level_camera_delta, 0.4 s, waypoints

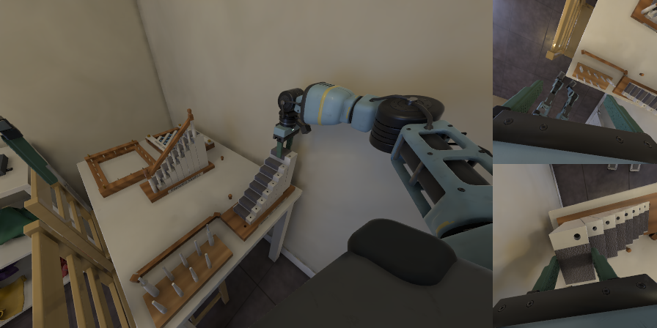R 156 382 573, 1 100 -2, -70 -1 -72, 55. L -320 158 125, 0 100 -1, 54 0 84, 110. Base. Head -29 38. Camera 609, 0 62 79, 100 0 0

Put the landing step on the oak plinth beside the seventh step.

R497507499501500500490 L500500499 B500500500 E497500
